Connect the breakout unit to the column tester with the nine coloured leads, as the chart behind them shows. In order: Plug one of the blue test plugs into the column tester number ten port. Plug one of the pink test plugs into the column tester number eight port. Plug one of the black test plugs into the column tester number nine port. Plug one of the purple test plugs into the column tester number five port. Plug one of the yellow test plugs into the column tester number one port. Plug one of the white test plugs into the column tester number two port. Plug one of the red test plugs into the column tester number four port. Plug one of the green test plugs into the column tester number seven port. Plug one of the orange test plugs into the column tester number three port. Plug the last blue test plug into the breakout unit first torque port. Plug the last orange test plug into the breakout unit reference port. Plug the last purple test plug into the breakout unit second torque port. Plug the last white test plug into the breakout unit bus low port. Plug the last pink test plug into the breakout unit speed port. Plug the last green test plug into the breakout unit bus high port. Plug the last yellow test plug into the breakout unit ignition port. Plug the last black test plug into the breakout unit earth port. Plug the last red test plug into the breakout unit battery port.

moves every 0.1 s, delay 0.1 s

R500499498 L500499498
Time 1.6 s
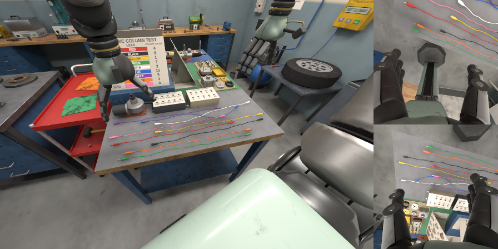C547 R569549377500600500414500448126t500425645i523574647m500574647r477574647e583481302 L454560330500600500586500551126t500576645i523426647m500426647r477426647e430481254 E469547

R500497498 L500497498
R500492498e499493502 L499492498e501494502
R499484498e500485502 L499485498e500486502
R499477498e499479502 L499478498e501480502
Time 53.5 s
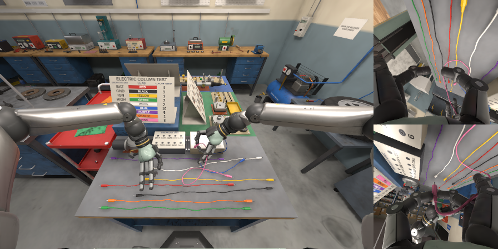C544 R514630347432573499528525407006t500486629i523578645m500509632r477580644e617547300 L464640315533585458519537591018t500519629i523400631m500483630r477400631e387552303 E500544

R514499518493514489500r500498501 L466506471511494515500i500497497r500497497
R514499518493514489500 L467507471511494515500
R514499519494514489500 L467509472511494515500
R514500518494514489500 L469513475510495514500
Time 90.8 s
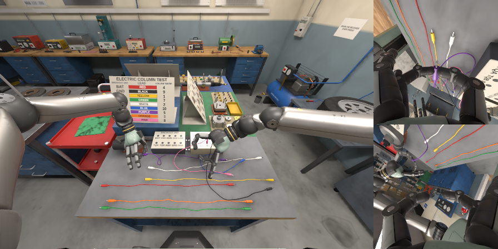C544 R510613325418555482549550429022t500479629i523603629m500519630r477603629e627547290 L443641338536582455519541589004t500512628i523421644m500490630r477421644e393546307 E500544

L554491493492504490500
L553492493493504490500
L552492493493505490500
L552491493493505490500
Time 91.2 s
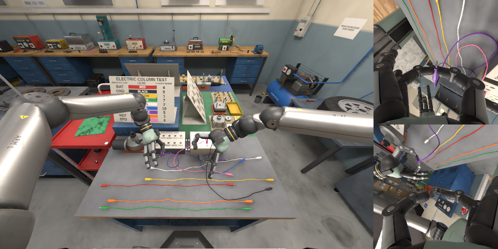C544 R510613325418555482549550429022t500479629i523603629m500519630r477603629e626547290 L469637335544569442533548581004t500512628i523421644m500490630r477421644e405550314 E500544

R499500499 L553491493493504490500
R498505501 L550492493493504490500
R495511504501500500500 L546493493494504491500
R492518508 L533495495496503494500
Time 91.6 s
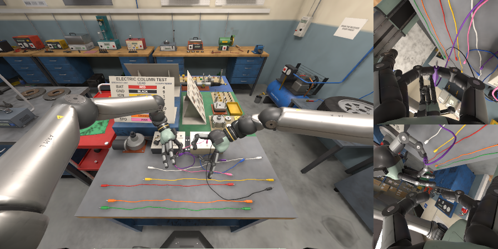C544 R509614325418555482549551429022t500479629i523603629m500519630r477603629e626547290 L492633333548555432546550573004t500512628i523421644m500490630r477421644e422554320 E500544

R489523510 L520496496497501496500
R488524510 L508498497
R488522509 L501499498500500499500
R491518507
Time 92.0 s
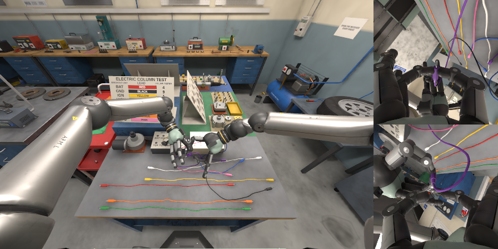C544 R505623329418555482549551429022t500479629i523603629m500519630r477603629e620551296 L500632332550550429549551571004t500512628i523421644m500490630r477421644e430556321 E500544

R495512504
R497506502
hold
hold
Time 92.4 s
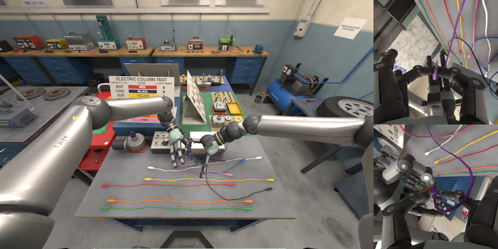C544 R503629332418555482549551429022t500479629i523603629m500519630r477603629e617554299 L500632332550550429550550571004t500512628i523421644m500490630r477421644e430556321 E500544

hold
hold
hold
R499499499 L498499497
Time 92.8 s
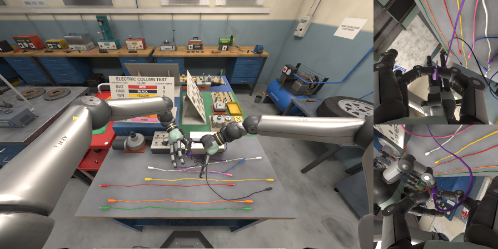C544 R503629332418555483549551429022t500479629i523603629m500519630r477603629e617554299 L500632332550550429550550571004t500512628i523421644m500490630r477421644e430556321 E500544

R498499499 L497499497
hold
hold
hold
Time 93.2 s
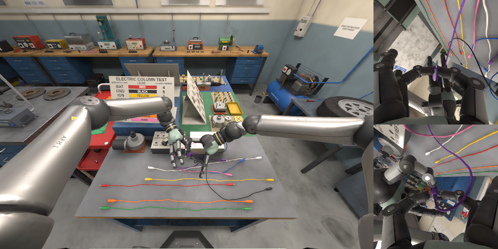C544 R503629332418555483549551429022t500479629i523603629m500519630r477603629e617554300 L500632332550550429550550571004t500512628i523421644m500490630r477421644e429556321 E500544

hold
R498501498t500502500m500498500
R497502497t500505500m500496500
Rm500496500
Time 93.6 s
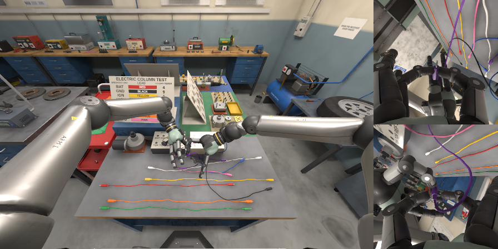C544 R502629332418555483549551429020t500480629i523603629m500518630r477603629e617555300 L500632332550550429550550571004t500512628i523421644m500490630r477421644e429556321 E500544

Rm500496500
Rt500498500m500496500
Rm500496500
Rt500498500m500496500
R499500499m500496500
Rm500496500
